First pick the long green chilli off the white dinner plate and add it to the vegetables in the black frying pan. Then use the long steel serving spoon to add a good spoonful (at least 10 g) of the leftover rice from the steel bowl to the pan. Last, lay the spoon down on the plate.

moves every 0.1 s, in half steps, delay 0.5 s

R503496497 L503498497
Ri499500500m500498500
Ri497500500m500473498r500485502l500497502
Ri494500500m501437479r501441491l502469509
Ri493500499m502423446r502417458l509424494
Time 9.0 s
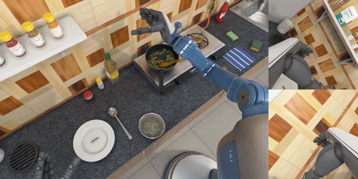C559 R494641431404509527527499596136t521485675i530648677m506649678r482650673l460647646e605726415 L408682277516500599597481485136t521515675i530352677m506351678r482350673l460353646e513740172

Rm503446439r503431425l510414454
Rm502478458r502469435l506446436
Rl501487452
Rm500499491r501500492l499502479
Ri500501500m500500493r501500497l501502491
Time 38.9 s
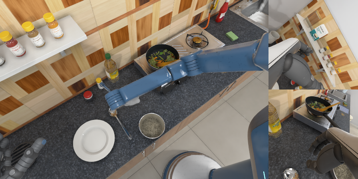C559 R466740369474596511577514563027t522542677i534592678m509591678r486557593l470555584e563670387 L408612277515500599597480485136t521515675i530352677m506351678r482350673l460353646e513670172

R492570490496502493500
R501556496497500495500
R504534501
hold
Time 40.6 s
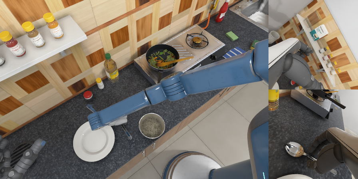C559 R454769352491599507583504556028t521542677i534591678m509591678r486557594l470555584e536670353 L408612276516500599597481485136t521515675i530352677m506351678r482350673l460353646e513670172

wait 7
R504500501
R506504502
R506506502
R506508502500498500500
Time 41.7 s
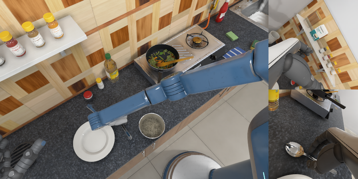C559 R454769352491599507583504556028t521542677i534591678m509591678r486557594l470555584e536670353 L408612276516500599597481485136t521515675i530352677m506351678r482350673l460353646e513670172

R506508502
R506508502
R506508500
R506508500
R506508500
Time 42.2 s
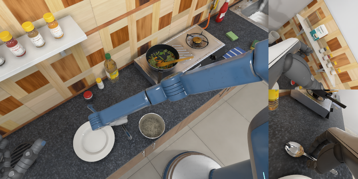C559 R454771352491599507583503556028t521542677i534591678m509591678r486557594l470555584e536670353 L408612276516500599597481485136t521515675i530352677m506351678r482350673l460353646e513670172

R504508501
R504508501
R502506499
R504496501
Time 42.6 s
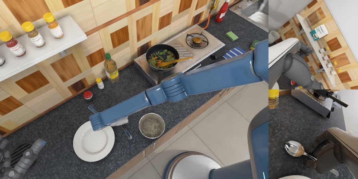C559 R455773352491599506582503557028t521542677i534591678m509591678r486557594l470555584e536670352 L408612276515500599597481485136t521515675i530352677m506351678r482350673l460353646e513670172

R502496499
R502498501
hold
hold
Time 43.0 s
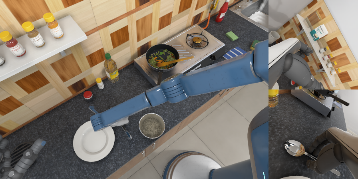C559 R455775353492599507582503557028t521542677i534591678m509591677r486557594l470555584e536670351 L408612276516500599597481485136t521515675i530352677m506351678r482350673l460353646e513670172

Rm500499500
hold
hold
R502496499t500501500i500499500m500499500
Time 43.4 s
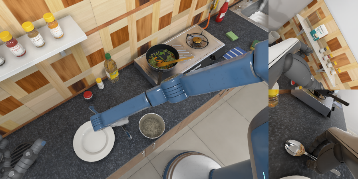C559 R455775353491599507582503557028t521542677i534591678m509592678r486557594l470555584e536671351 L408612276515500599597481485136t521515675i530352677m506351678r482350673l460353646e513670172

Rt500505500i500495500m500496500
Rm500495500
Rt500505500i500495500m500495500
Rt500504500i500495500m500495500
Rt500504500i500495500m500495500
Rt500504500i500495500m500495500
R504498501t500504500i500495500m500495500
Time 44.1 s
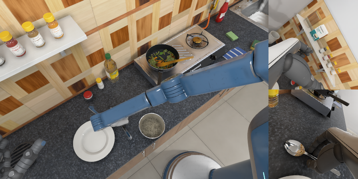C559 R455775352491599507582503557022t521545677i534588678m509588678r486557594l470555584e536671351 L408612276516500599597481485136t521515675i530352677m506351678r482350673l460353646e513670172

Rt500504500i500495500m500495500
Rt500499500i500495500m500499500
Rt500501499i500498499m500499499
Rt501506498m500498499r500500498l500500499
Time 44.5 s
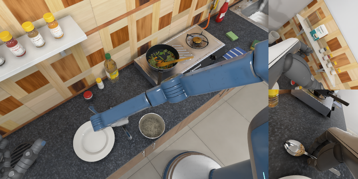C559 R455775352491599507582503557010t521550677i534582678m509582678r486557594l470555584e536671351 L408612276516500599597481485136t521515675i530352677m506351678r482350673l460353646e513670172

Rt501511497i499498499m500496498r500500496l501500496
Rt501509498r500500496
Rt500505499i499497499r500500496l501501496
Ri499496499r500500496l501501496
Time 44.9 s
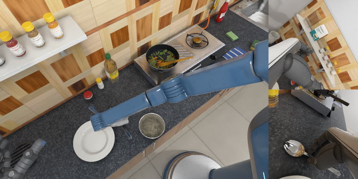C559 R455775353491599507582503557006t521550677i534577678m509579678r486557594l470555584e536671351 L408612276516500599597481485136t521515675i530352677m506351678r482350673l460353646e513670172

Rm500498500r500500496
Rr500501496l500501497
Rt500503499r500501496l500501497
Rr500501496l500501497
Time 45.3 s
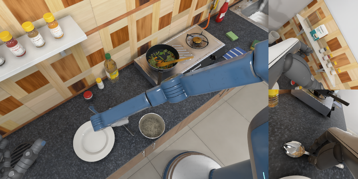C559 R455775352491599507582503557000t522558675i533576678m509575676r486557590l470556580e536671351 L408612276516500599597481485136t521515675i530352677m506351678r482350673l460353646e513670172

R504496501i500498499r499501496l500501497
hold
R504496499r499502498l500501498
Rt500501500l500501499
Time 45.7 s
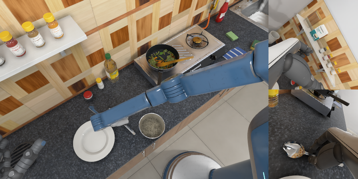C559 R455775352491599507582503557000t522558675i533575678m509574677r486558584l470557576e536671351 L408612276516500599597481485136t521515675i530352677m506351678r482350673l460353646e513670172

Rt499499500i500499500m500501500r500502500l500500501
R505496495i500500501r500500503l501499503
R511496482t501500500r500500504l501498504
R520498466t501501500r500499503
